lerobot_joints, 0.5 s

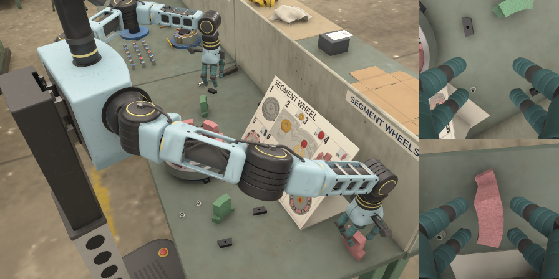R joints 81 63 -110 54 -76 65 6, 487 -548 70, 0 0 -100, -96 29 0, 39, tips 18 -28 131, 19 28 131, -19 28 131, -19 -28 131. L joints 93 39 -97 91 92 -84 -92, 514 168 204, 0 0 -100, 80 60 0, 44, tips 19 30 131, 19 -30 131, -19 -30 131, -19 31 131. Torso joints 779. Base. Camera -107 -832 919, 38 66 -65, 83 -55 -7
{"right_j1.pos": 81.1, "right_j2.pos": 62.7, "right_j3.pos": -110.1, "right_j4.pos": 54.1, "right_j5.pos": -75.9, "right_j6.pos": 65.0, "right_j7.pos": 6.1, "right_grip.pos": 35, "right_thumb_x.pos": 18.1, "right_thumb_y.pos": -27.6, "right_thumb_z.pos": 131.0, "right_index_x.pos": 18.6, "right_index_y.pos": 28.0, "right_index_z.pos": 130.9, "right_middle_x.pos": -18.6, "right_middle_y.pos": 27.7, "right_middle_z.pos": 130.9, "right_ring_x.pos": -18.6, "right_ring_y.pos": -27.7, "right_ring_z.pos": 130.9, "left_j1.pos": 92.8, "left_j2.pos": 39.4, "left_j3.pos": -97.3, "left_j4.pos": 91.0, "left_j5.pos": 92.0, "left_j6.pos": -84.4, "left_j7.pos": -91.8, "left_grip.pos": 39, "left_thumb_x.pos": 18.6, "left_thumb_y.pos": 30.3, "left_thumb_z.pos": 130.9, "left_index_x.pos": 18.6, "left_index_y.pos": -29.8, "left_index_z.pos": 130.7, "left_middle_x.pos": -18.6, "left_middle_y.pos": -29.8, "left_middle_z.pos": 130.7, "left_ring_x.pos": -18.6, "left_ring_y.pos": 30.5, "left_ring_z.pos": 131.4, "t1.pos": 778.9, "forward.pos": 0.0, "left.pos": 0.0, "turn_left.pos": 0.0}

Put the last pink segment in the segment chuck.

{"right_j1.pos": 80.4, "right_j2.pos": 62.3, "right_j3.pos": -110.2, "right_j4.pos": 53.6, "right_j5.pos": -75.8, "right_j6.pos": 64.3, "right_j7.pos": 6.0, "right_grip.pos": 23, "right_thumb_x.pos": 18.1, "right_thumb_y.pos": -15.5, "right_thumb_z.pos": 131.0, "right_index_x.pos": 18.6, "right_index_y.pos": 16.1, "right_index_z.pos": 130.9, "right_middle_x.pos": -18.6, "right_middle_y.pos": 15.7, "right_middle_z.pos": 130.9, "right_ring_x.pos": -18.6, "right_ring_y.pos": -15.7, "right_ring_z.pos": 130.9, "left_j1.pos": 92.8, "left_j2.pos": 39.4, "left_j3.pos": -97.3, "left_j4.pos": 91.0, "left_j5.pos": 92.0, "left_j6.pos": -84.4, "left_j7.pos": -91.8, "left_grip.pos": 39, "left_thumb_x.pos": 18.6, "left_thumb_y.pos": 30.2, "left_thumb_z.pos": 131.0, "left_index_x.pos": 18.6, "left_index_y.pos": -29.8, "left_index_z.pos": 130.6, "left_middle_x.pos": -18.6, "left_middle_y.pos": -30.8, "left_middle_z.pos": 130.6, "left_ring_x.pos": -18.6, "left_ring_y.pos": 30.4, "left_ring_z.pos": 131.4, "t1.pos": 778.9, "forward.pos": 0.0, "left.pos": 0.0, "turn_left.pos": 0.0}
